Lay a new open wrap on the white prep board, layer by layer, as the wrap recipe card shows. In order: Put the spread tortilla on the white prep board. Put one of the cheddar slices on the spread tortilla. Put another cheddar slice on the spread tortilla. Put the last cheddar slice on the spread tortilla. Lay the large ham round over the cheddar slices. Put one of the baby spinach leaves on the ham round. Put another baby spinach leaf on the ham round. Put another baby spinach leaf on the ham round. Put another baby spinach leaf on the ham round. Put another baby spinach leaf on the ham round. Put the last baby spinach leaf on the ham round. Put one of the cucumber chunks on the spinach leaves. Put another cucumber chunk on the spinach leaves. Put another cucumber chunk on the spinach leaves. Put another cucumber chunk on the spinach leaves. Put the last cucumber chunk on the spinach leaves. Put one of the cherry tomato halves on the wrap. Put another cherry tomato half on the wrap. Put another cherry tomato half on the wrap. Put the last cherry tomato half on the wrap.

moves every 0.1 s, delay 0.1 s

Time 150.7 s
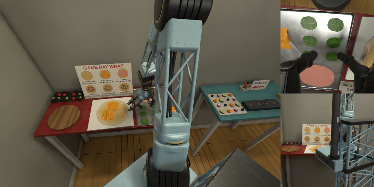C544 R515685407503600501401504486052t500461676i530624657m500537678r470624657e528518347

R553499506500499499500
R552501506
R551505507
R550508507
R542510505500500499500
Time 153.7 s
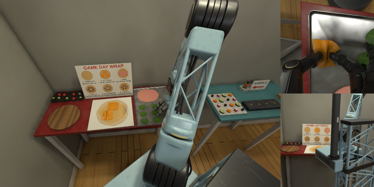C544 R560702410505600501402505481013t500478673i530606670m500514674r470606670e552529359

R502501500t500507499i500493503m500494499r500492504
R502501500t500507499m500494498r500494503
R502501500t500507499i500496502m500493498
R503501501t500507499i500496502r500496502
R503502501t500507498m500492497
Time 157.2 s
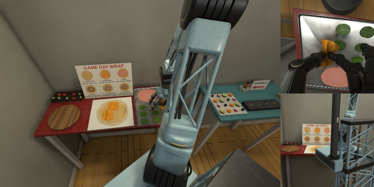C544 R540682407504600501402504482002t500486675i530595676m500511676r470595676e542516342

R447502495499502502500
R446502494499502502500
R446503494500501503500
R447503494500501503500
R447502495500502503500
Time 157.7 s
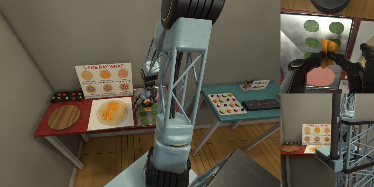C544 R512683404500600500401500485002t500486675i530595676m500511676r470595676e531516344

R446502495
R446502494500501502500
R447502494499502502500
R448503495499502503500
R450507495
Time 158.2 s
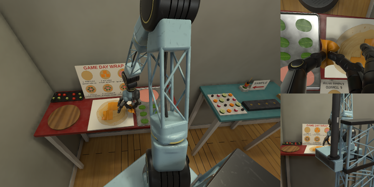C544 R483684401497600499401497489002t500486675i530595676m500511676r470595676e518517347

R454511496500501502500
R463518496
R473525497
R479526498
R484523498
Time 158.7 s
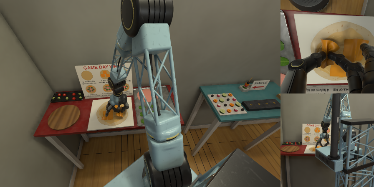C544 R462693399496600499401496490002t500486675i530595676m500511676r470595676e505523354

R491513499t500504498i500508496m500493497r500507496
Rt500494500i500519489m500505500r500520488
Rt500488501i500522486m500513502r500520488
Rt500487501i500516489m500515502r500516489
R500500500i500512491r500513490
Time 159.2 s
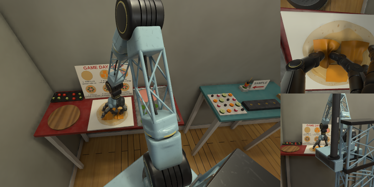C544 R459698398495600499401495490016t500479675i530614665m500518677r470614666e500527358

Ri500508494m500505500
Ri500506495m500501500r500506495
hold
hold
R500499500
R500498500
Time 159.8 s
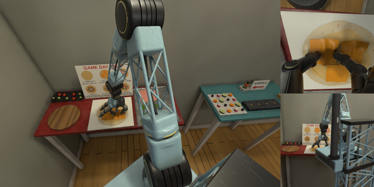C544 R459698398495600499401495490030t500472676i530624657m500526678r470624657e501527358

R501495500
R504484500
R508473500
R518469501
R526474502
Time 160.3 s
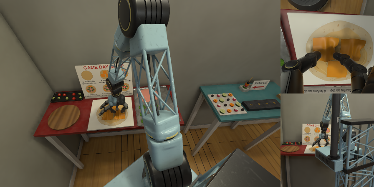C544 R461691398495600500401495490030t500472676i530625657m500526678r470625657e504523354

R519485502
hold
hold
hold
hold
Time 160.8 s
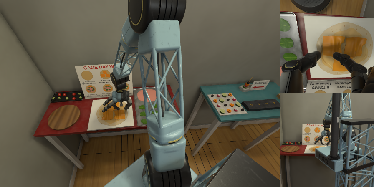C544 R468684399495600499401495490030t500472676i530625657m500526678r470625657e511519348

Rt500491503i500495504m500509503r500495504
Rt500472507i500485512m500530506r500485512
Rt500450504i500476516m500543504r500474517
Rt500446497i500474516m500550498r500472516
Rt500462494i500479511m500537494r500480510
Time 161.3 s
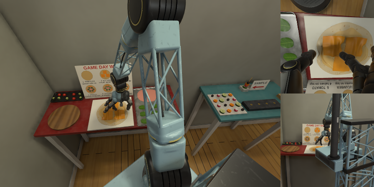C544 R468684399495600499401495490082t500448682i530611667m500553684r470611668e511519348

Rt500481495m500522495
Rt500489496m500509497
hold
R502500502t500498498i500498500m500499499r500497500
R509500510500495500500t500504499i500494500m500495499r500493500
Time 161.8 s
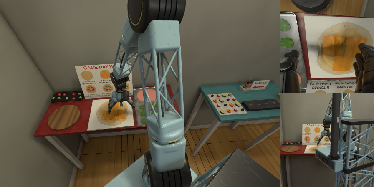C544 R468684399495600499401495490152t500409676i530591678m500590678r470591677e511519348

R518500520501490499500t500508500i500492500m500492500r500491501
R526500529501486498500t500509500i500490500m500491500r500490500
R530499534501484497500t500510500i500490500m500490500r500490500
R532499537501483497500t500509500i500490500m500490500r500490500
R533500537501483497500t500507500i500490500m500490500r500490500
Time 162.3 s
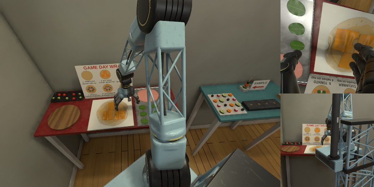C544 R478684411498600500404498471136t500419676i530578678m500578678r470577678e517522354

R532501537502483497500t500506500i500490500m500489500r500489500
R531503536502484497500t500506500i500489500m500489500r500489500
R532507536501488497500t500507500i500489500m500489500r500489500
R533510536501493498500t500508499i500489500m500489500r500489500
R528511531501497499500t500509499i500489500m500489500r500489500
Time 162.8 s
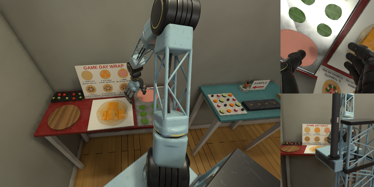C544 R495685431502600501417502444109t500429677i530561678m500562678r470561678e527528363

R521509523t500509500i500489500m500489500r500489500
R511506512t500510500i500488500m500489500r500488500
Rt500510500i500488500m500488500r500488500
R499500500t500511500i500488500m500488500r500488500
Rt500510500i500489500m500489500r500495500
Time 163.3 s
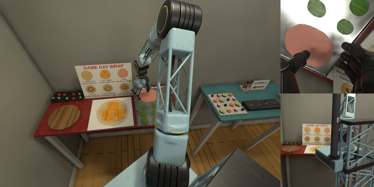C544 R505690441503600502419503442079t500442676i530544678m500545678r470543678e532534369

Rt500510500i500495500m500495500r500495500
Rt500511500i500496500m500496500r500496500
Rt500512500r500496500
Rt500501500r500499500
Rt500503499i500497499m500497499r500497499
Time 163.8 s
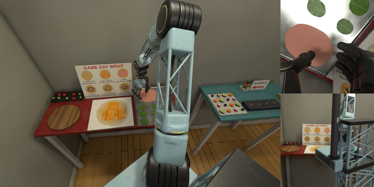C544 R504689441503600502419504442054t500457676i530534678m500534678r470535678e532533369

R500503500t500503500i500502500m500502500r500501500
R499512503
R498520505t500503500
R498523505
R498521504r500501500
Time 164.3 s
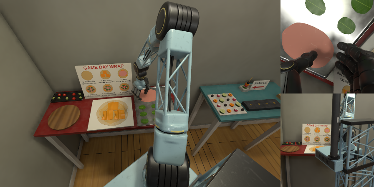C544 R504694442503600502419503442051t500461676i530535678m500535678r470535678e531536372

R499517502
R499513500
R500506500
Rt500502500i500498500m500498500r500498500
R501503501i500499500m500499500r500499500
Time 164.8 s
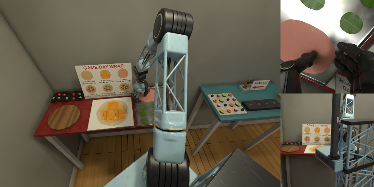C544 R503702444503600502419503442050t500462676i530535678m500535678r470535678e530541377

R502503501t500505499i500497500m500497500r500497500
R503503502t500509498i500495499m500495499r500495499
R504503502t500507498
Rt500509498i500494499m500494499r500494499
R503502501t500505499i500496500m500496500r500496500
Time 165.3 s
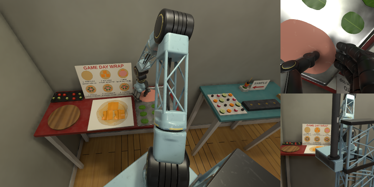C544 R504702444502600502419503442039t500469674i530531677m500531677r470531677e531542378

R503502502t500506499i500495500m500495500r500496500
R503502502t500503500
R503502502t500505500i500495500m500495500r500496500
R503502502t500502500i500497500r500497500
R504502502t500505499i500496500m500495500r500495500
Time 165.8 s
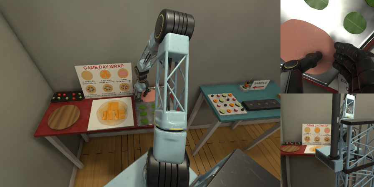C544 R505702445502600502419503442027t500476673i530525677m500527677r470526677e532542378

Rt500502500r500497500
R503501502t500505499i500497500m500495500r500496500
R504501502t500502500m500497500
R504502502t500504500i500497500m500496500r500496500
R503501502t500504499i500496499m500496499r500496499
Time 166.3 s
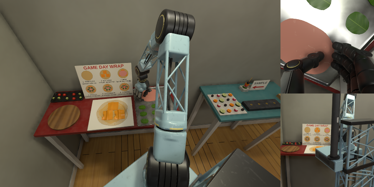C544 R506702446502600502419503442018t500481673i530521677m500522677r470521677e532542378

R502501501t500504499m500495499
Rt500504500i500497500m500495500r500497500
Rt500501501i500499501m500498501
Rt500502500i500498500m500497500r500497500
Rt500504499i500497499m500496499r500496499
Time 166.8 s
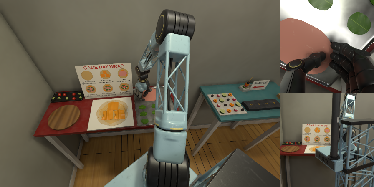C544 R507702446503600502419503442009t500485673i530516677m500517677r470517677e533542378

Ri500496500
Ri500497500m500496500r500497500
Rt500503500i500498500
Ri500498500m500497500r500497500
Rt500503500i500498500m500497500
Ri500497500m500496500r500497500
Rt500503500i500497500r500497500
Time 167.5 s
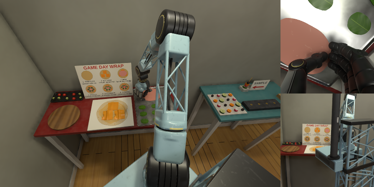C544 R507702446503600502419503442000t500491672i530511676m500513676r470512676e532542378

Rt500503499m500496499
Rt500503499i500498500m500496499r500497500
Rt500503499i500498500m500495499
Rt500503499i500498500r500498499
Rt500493504i500504502m500502501r500503502
Rt500496504i500501502m500499501r500500502
Rt500499503i500498502m500497501r500498502
Rt500502502r500496501
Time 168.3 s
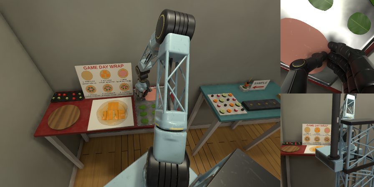C544 R507702446503600502419503442000t500489675i530509678m500512678r470509678e532542378

Rt500503501i500495500m500495500r500494500
Rt500504500i500495499m500494499
Rt500505500m500494499r500496499
Rt500501500i500499500m500498499r500498499
Rt500506497i500497499m500495498r500496498
Rt500510495i500495498m500492497r500494498
Rt500513494i500494497m500490496r500493497
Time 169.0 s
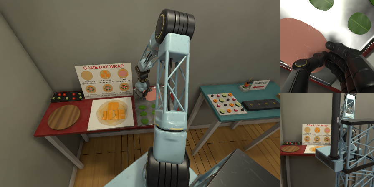C544 R507702446503600503419504442000t500492676i530503678m500510679r470503678e532542378

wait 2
Ri500499500
Rr500499500
Rt500511495
R499500499
R499496499t500510495i500501500m500491497r500501500
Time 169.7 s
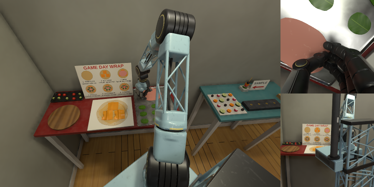C544 R507702446503600502419504442000t500493676i530498676m500510679r470497676e532542378

R500491500t500498498i500512502m500501498r500512502
R501488501t500486500i500524503m500512499r500524503
R503489502t500472501i500529502m500519500r500528502
R505491503499500501500t500473501m500516499
R507493503i500517500m500514499r500517500
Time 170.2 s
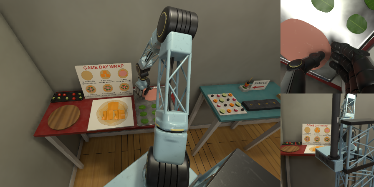C544 R508697447503600502419503442024t500477676i530522678m500524679r470521678e533540376

R507495503499500501500r500511500
Rm500505500
R501500500i500502500
hold
hold
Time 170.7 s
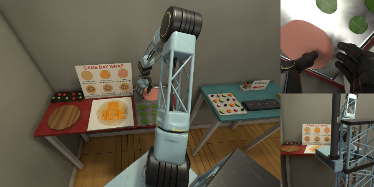C544 R510695447501600501419502442047t500463676i530535678m500534678r470535678e536539375

hold
R500508501
R500516501
R500519501
R500515500
hold
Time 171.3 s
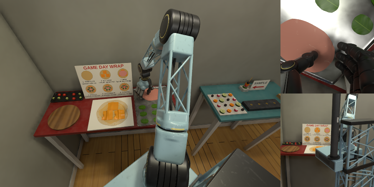C544 R510701448501600501419502442048t500463676i530535678m500534678r470535678e536543378

R501503500
hold
Rt500501500i500499500m500499500r500499500
R501503501i500499500m500500501r500499500
R502503501t500505499i500498500m500498500r500498500
R503504502t500508498i500496499m500496499r500496499
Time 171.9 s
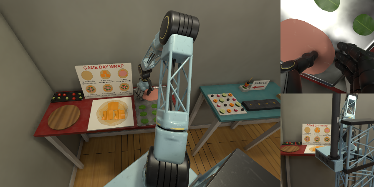C544 R510702448501600501419501442048t500463676i530534678m500534678r470534678e537543379

R503504502t500508498
R504504502t500509498i500495499m500494499r500495499
R503503502t500505499m500496500r500497500
R503503502t500506499i500496500m500496500r500496500
R503503501t500506499i500495500m500495500r500495500
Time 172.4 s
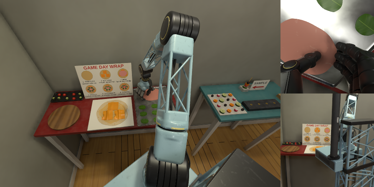C544 R511702449501600501419501442034t500472674i530530677m500530677r470530677e537544379

R503503501t500506499m500495500
R503503501t500505499i500496500m500495500r500496500
R503502501t500504499i500496500m500495500r500496500
Rt500504500i500496500r500496500
Ri500496500m500496500r500496500
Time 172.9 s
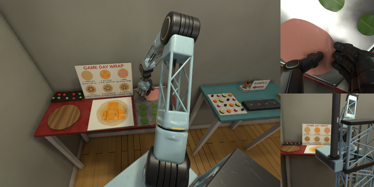C544 R512702449501600501419501442022t500479673i530524676m500524676r470524676e538544379

R501502500t500503500i500497500r500497500
Rt500503500i500497500m500496500r500497500
Rt500504499i500497500m500496500r500497500
Ri500497500r500497500
R501502500t500503500i500497500m500497500r500497500
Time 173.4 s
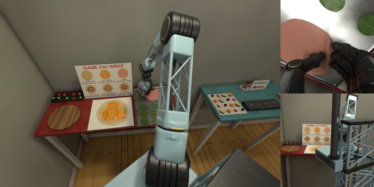C544 R512702449501600501419501442011t500485672i530518676m500519676r470518676e538544379

R502502501t500503500i500497500m500497500r500497500
hold
R502502501t500503499i500497500m500497500r500497500
Rm500497500
R502502500t500503500i500498500m500497500r500498500
Rt500503500i500498500m500497500r500498500
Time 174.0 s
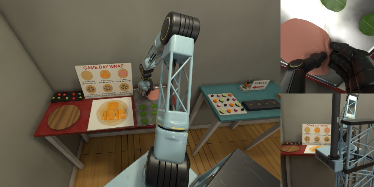C544 R513702450501600501419502442005t500487672i530515676m500516676r470515676e538544380

hold
Rt500503499i500498500m500497500r500498500
Ri500498500r500498500
Rt500503499i500498500
Rm500497500r500498500
Rt500504499
Ri500499500
Ri500498500m500496500
Rt500504499r500499500
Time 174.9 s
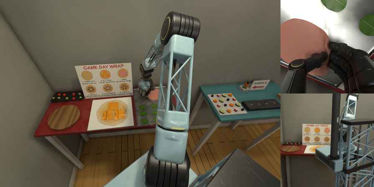C544 R513702450501600501419502442001t500489673i530511676m500514676r470511676e538544380

R500501500
R501499500t500505499m500495499r500498500
R501497500t500505498i500498500
R500493500t500505498
R501485500t500506498m500494499r500498500
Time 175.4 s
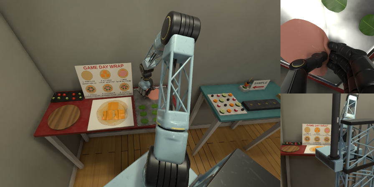C544 R513701450501600501419502442001t500490673i530509676m500514677r470509676e538544379

R503477501
R504473502i500499500m500493498
R503474503t500506498i500498500r500498500
R502484502m500492497
hold
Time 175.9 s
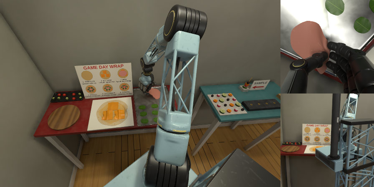C544 R514689451501600501419502442000t500491674i530508676m500514678r470507676e539538373

Rt500507497i500498499
Rm500491497r500499499
hold
R500499500
hold
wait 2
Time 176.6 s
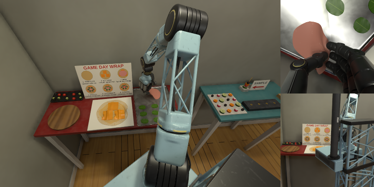C544 R515689451501600501419502442000t500491674i530506676m500514678r470506676e540538373

R500497500
R499484499
R499468499
R498458498
R498455498
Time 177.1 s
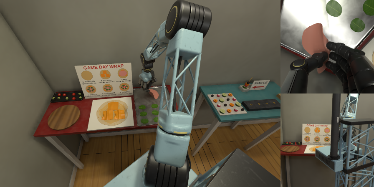C544 R515680451501600501419502442000t500491674i530506676m500514678r470506676e540534369

R497455498
R495457494
R485468483
R474480471
R466492463
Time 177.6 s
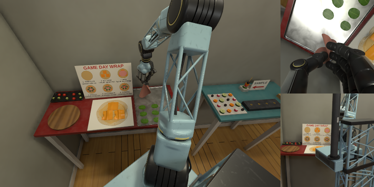C544 R510659445501600501419502442000t500491674i530506675m500514678r470506676e538524356

R463501460
R460505463
R456506468
R452506475
R449508481
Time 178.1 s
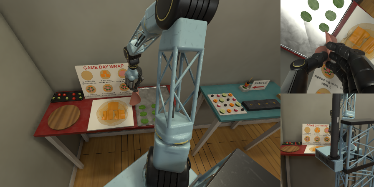C544 R488660426502600501419502442000t500491674i530506675m500514678r470506676e528517346

R451513485
R456518485
R463523483
R468526481
R471529480
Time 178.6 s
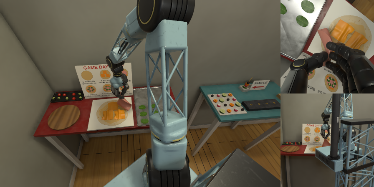C544 R465669417502600501419502442000t500491674i530506675m500514678r470506676e517520351

R472529480
R472529480
R472529480
R472530480
R472529481
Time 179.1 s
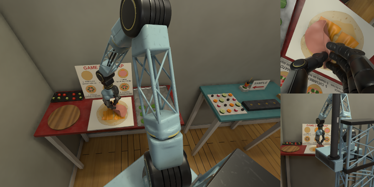C544 R450685406502600501419502442000t500491674i530506675m500514679r470506676e505526357

R475526483
R480521485m500491497
R489511492t500500499i500505501m500496498r500505501
R497504497t500489501i500513502m500504499r500513502
R500500500t500482502i500518502m500510499r500518502
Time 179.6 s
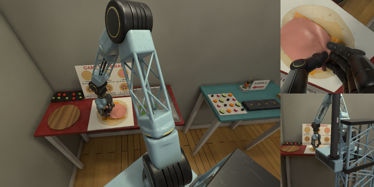C544 R440696399502600501419502442001t500490674i530508676m500515678r470509676e493532361

Rt500482502i500515501m500512500
Rt500489502i500509501r500509501
Rt500495501m500503501
hold
hold
hold
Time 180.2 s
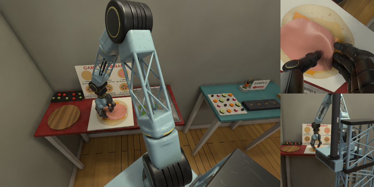C544 R440696399502600501419502442030t500473676i530525678m500526679r470526678e493532361

hold
R500499500
R501496500
R502489502501500500500
R505483504502500498500
R511486507503500495500
R515494510505500493500
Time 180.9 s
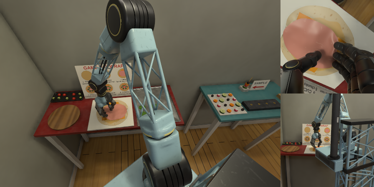C544 R441692400503600502419504442030t500473676i530525678m500526679r470526678e494529358

R512505509504500494500
R505512504503500496500
R497516498
R491514493
R487506491
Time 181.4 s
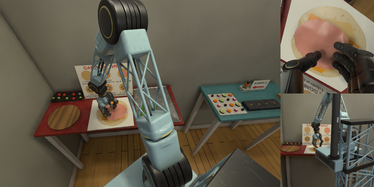C544 R445695403511599508419513442030t500473676i530525678m500526679r470526678e488530357

R486497490
R490483493m500500499
R497473497500501500500t500499500i500501500m500501500r500501500
R506475502499505501500t500495500i500505500m500505500r500504500
R512485507499510502500t500492500i500508500m500508500r500508500
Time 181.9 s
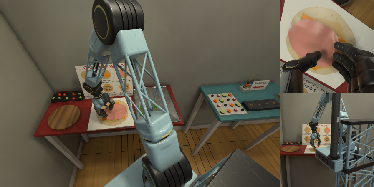C544 R440690399511599508419514443030t500472676i530525678m500525678r470526678e487528353

R515490510498513504500t500491500i500509500m500509500r500509500
R518490510498515504500
R519488510498515504500
R518488510499515504500
R518489510499516504500
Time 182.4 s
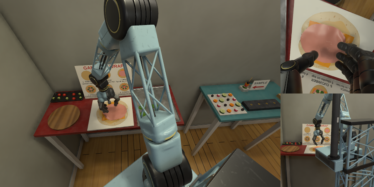C544 R448683404507600504407507463049t500463676i530535678m500535678r470535678e496524351

R518489509498515504500
R516490508498513503500
R514492507499511503500
R508495504499507502500
hold
